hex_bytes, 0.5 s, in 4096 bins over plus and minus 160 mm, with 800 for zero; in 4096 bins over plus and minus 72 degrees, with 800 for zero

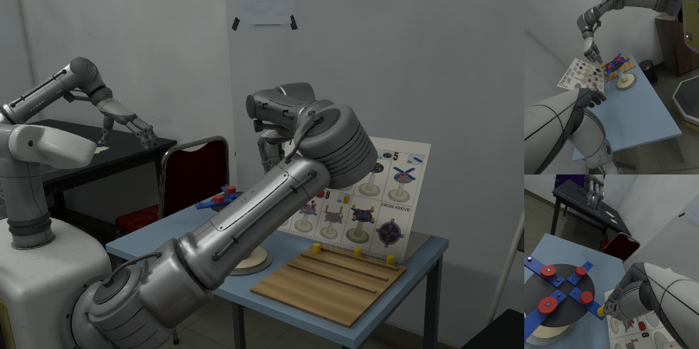R 4 407 1207, -1 100 1, -38 -1 93, 0, tips 18 45 134, 19 55 136, 7 47 73, -11 44 65. L -412 377 1430, 0 100 0, -93 0 38, 104, tips 6 35 118, 25 -136 118, 7 -137 118, -12 -138 114. Base. Camera 611, -1 31 95, 100 5 0

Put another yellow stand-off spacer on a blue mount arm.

5A667B85F8067FA780D807C36278607C59E086E8007FD85D8007F38518088007FB800800800000800800800800800800800800800800800800800800800
